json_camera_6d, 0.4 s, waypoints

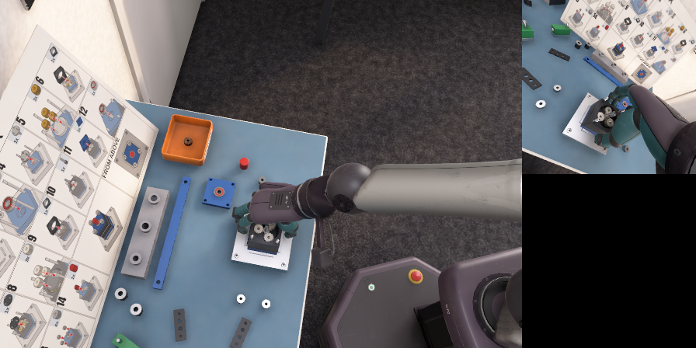R 10 103 890, -5 42 90, -98 -18 2, 69, tips 15 5 125, 24 88 126, 7 89 125, -10 41 63, -22 40 58. Base. Camera 925, 6 -42 -91
{"arm": {"position": [0.010, 0.103, 0.890], "rotation": [-0.170, 0.888, -0.427, -0.984, -0.177, 0.024], "gripper": 0.069, "thumb": [0.015, 0.005, 0.125], "index": [0.024, 0.088, 0.126], "middle": [0.007, 0.089, 0.125], "ring": [-0.010, 0.041, 0.063], "little": [-0.022, 0.040, 0.058]}, "base": [0.000, 0.000, 0.000]}

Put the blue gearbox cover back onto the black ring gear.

{"arm": {"position": [0.011, 0.095, 0.875], "rotation": [-0.170, 0.888, -0.427, -0.984, -0.177, 0.024], "gripper": 0.068, "thumb": [0.015, 0.006, 0.125], "index": [0.024, 0.088, 0.126], "middle": [0.006, 0.090, 0.125], "ring": [-0.010, 0.041, 0.066], "little": [-0.022, 0.039, 0.058]}, "base": [0.000, 0.000, 0.000]}
